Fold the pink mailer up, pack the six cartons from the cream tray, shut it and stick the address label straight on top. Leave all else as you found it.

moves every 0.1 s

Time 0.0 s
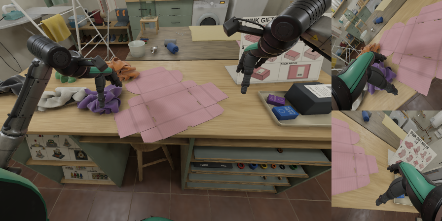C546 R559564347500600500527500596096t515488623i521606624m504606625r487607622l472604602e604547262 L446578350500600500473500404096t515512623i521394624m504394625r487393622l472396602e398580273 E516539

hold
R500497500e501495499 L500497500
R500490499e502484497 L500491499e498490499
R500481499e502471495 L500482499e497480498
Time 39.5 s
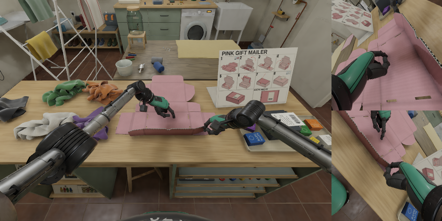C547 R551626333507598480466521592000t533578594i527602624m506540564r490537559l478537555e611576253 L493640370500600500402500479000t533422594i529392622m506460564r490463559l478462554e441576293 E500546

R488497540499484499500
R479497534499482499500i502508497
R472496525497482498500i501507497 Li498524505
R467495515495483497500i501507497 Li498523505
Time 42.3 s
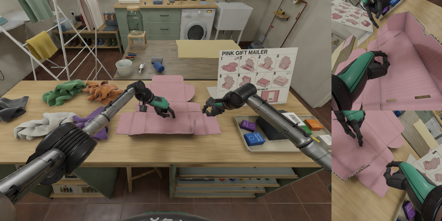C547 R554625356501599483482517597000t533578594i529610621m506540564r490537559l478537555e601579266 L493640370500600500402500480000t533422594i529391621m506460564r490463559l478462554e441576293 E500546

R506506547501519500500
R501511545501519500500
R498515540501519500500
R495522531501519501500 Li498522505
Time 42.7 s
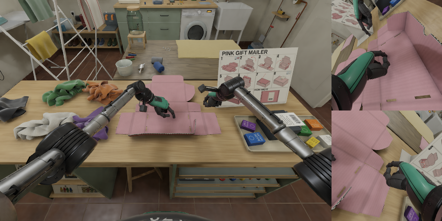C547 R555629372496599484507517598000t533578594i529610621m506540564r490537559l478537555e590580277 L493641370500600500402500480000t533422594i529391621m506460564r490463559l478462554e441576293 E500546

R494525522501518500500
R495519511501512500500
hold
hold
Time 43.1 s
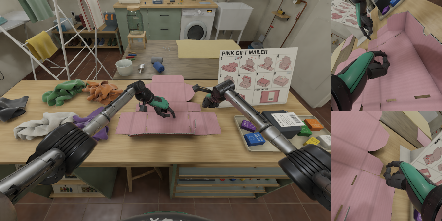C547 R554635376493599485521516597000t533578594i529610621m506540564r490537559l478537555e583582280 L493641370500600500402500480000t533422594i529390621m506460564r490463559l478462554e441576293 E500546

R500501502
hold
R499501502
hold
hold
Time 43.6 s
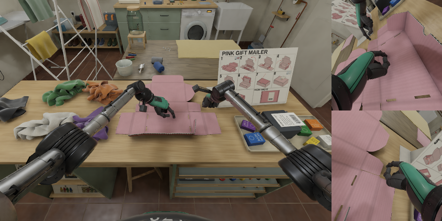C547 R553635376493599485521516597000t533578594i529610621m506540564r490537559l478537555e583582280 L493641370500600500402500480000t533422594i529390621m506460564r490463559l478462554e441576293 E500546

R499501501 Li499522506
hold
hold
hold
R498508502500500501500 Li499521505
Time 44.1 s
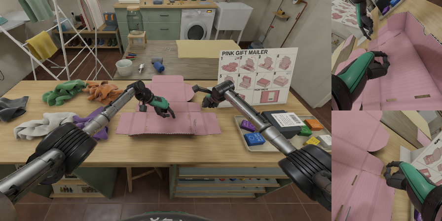C547 R553635376493599486521516597000t533578594i529610621m506540564r490537559l478537555e583582280 L493640370500600500402500480000t533422594i529390622m506460564r490463559l478462554e441576293 E500546

R495513502500500502500 Li499520505
R492512501501501506500
R490506501502502510500
R493506499503502515500
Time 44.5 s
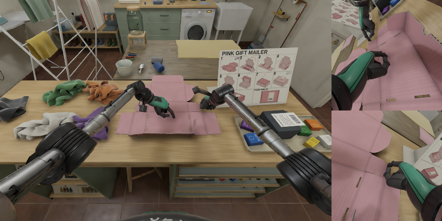C547 R550638377484598488521515597000t533578594i528611620m506540564r490537559l478537555e582583279 L493641370500600500402500480000t533422594i529390622m506460564r490463559l478462554e441576293 E500546

R497506500503502519500 Li499520504
R500506500503503521500
R500507500503503521500i502497502
R500507499503503521500i502497502 Li499521504
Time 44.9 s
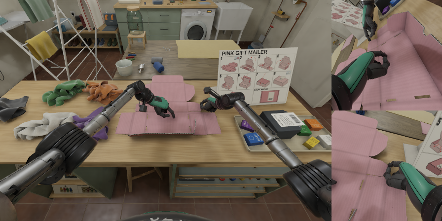C547 R549639377457590496521514597000t533578594i528612621m506540564r490537559l478537555e585587273 L493641370500600500402500480000t533422594i529390621m506460564r490463559l478462554e441576293 E500546

R500506499503502520500i501496502e505505489
R499502500501501513500i501497501e505502494
R499496499
R497493499
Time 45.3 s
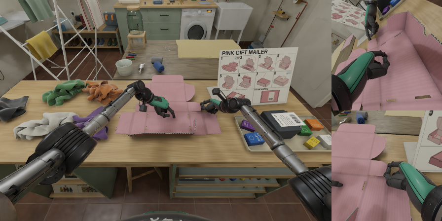C547 R548638376444583499521515597000t533578594i529610621m506540564r490537559l478537555e587588270 L493640370500600500402500480000t533422594i529391621m506460564r490463559l478462554e441576293 E500546

R497492499i501497501
R496493499 Li498521505
R496492498
R494490498
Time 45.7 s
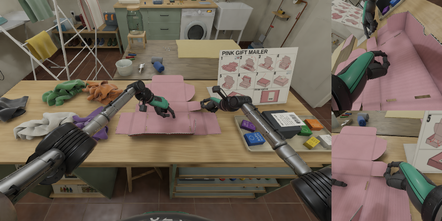C547 R547635375444583499521515597000t533578594i529609622m506540564r490537559l478537555e588588269 L493640370500600500402500480000t533422594i529390621m506460564r490463559l478462554e441576293 E500546

R492489498
R489488498
R488488498
R490491499i500499500
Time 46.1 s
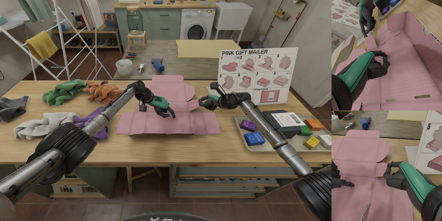C547 R543630373444583499521515597000t533578594i529609622m506540564r490537559l478537555e588588268 L493640370500600500402500480000t533422594i529390621m506460564r490463559l478462554e441577293 E500546

hold
Ri500500499
hold
hold
R485493499499500497500i500499500 Li499521506
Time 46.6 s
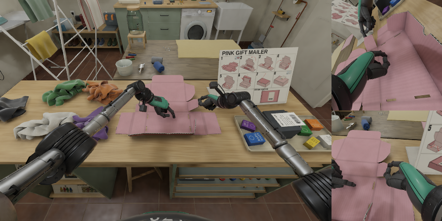C547 R543629373444583498520516597000t533578594i529608621m506540564r490537559l478537555e588588269 L493640370500600500402500480000t533422594i529390621m506460564r490463559l478462554e441576293 E500546

R469487497498499493500
R457486498497497488500i500498501
R456494501497497484500
R457505504497497483500 Li499520505
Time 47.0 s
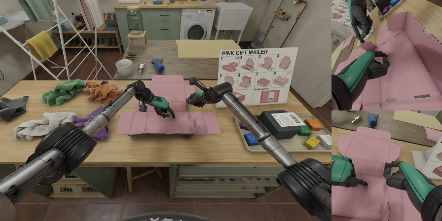C547 R527625372460591494521515597000t533578594i528607622m506540564r490537559l478537555e582587274 L493640370500600500402500480000t533422594i529390622m506460564r490463559l478462554e441576293 E500546

R461515506496497483500i501500500 Li499519505
R469526509496497483500
R479528509497497484500i501501500
R499510504
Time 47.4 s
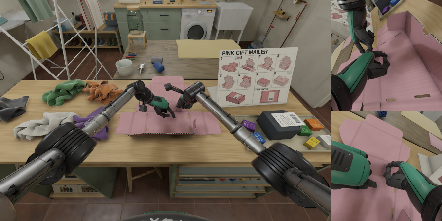C547 R517634375481597488520516597000t533578594i529608622m506540564r490537559l478537555e569585283 L493640370500600500402500480000t533422594i529389622m506460564r490463559l478462554e441576293 E500546

R518486498500500498500i501501500 Li499519504
R533475495501501503500i501502500
R539478495500501505500i500502500 Li498519504
R542488499500501507500e533497486 Li498521504
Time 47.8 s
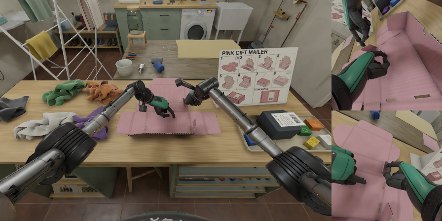C547 R529625372477597490521515597000t533578594i530611621m506540564r490537559l478537555e576585280 L493640370500600500402500480000t533422594i529390621m506460564r490463559l478462554e441577293 E500546

R541496501500501507500i499499500
R527500502
R511501501500500502500 Li498522505
Li499521505
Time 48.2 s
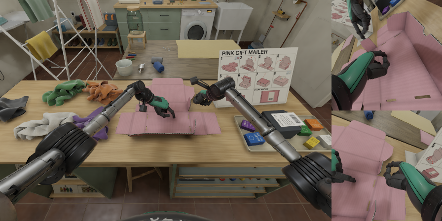C547 R538625372471595491520516597000t533578594i529609622m506540564r490537559l478537555e584584277 L493640370500600500402500480000t533422594i529390621m506460564r490463559l478462554e441576293 E500546

hold
Li498522505
Li498522505
R505499499500497499500 L494511497
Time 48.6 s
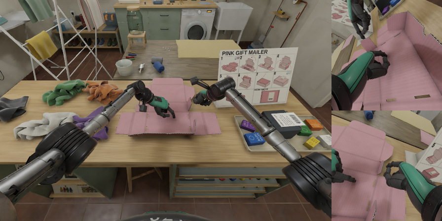C547 R538625372471595491520516597000t533578594i529609621m506540564r490537559l478537555e585584276 L493640370500600500402500480000t533422594i529390621m506460564r490463559l478462554e441576293 E500546

R518493492501491496500 L494500497
R529489483503487493500 L494489497499498508500i499523506
R532488473503484492500 L495481497499493507500
R529491464503483493500 L497478500499488505500i499511502
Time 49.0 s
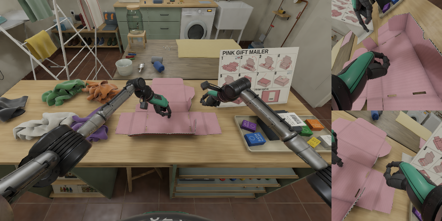C547 R550621364482598490504511599000t533578594i529610621m506540564r490537559l478537555e594582270 L491635368493600498404493474000t533422595i527411627m506460564r490463559l478462554e437577291 E500546

R526494456502484493500 L496478506499484503500i501489498
R523498452502485493500 L494483513499483503500i501485497
R519501451502486494500 L493487519499482502500i501483496
R516503451502488495500 L494492521499482502500i501490497
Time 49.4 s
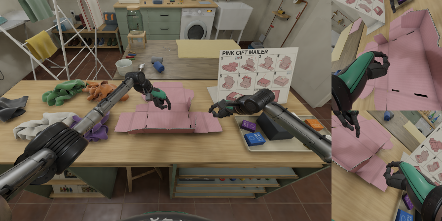C547 R559621345493599491485507599000t533578594i529610621m506540564r490537559l478537555e609576255 L489629374491599494413490453000t533422595i528396623m506460564r490463559l478462554e436576292 E500546

R512505450501489495500 L495497521499482502500i501492497
R510506449501490495500e530462466 L496500519499483502500
R509507449501490496500 L499505515499483502500
R507506456500492497500 L501506510500485502500
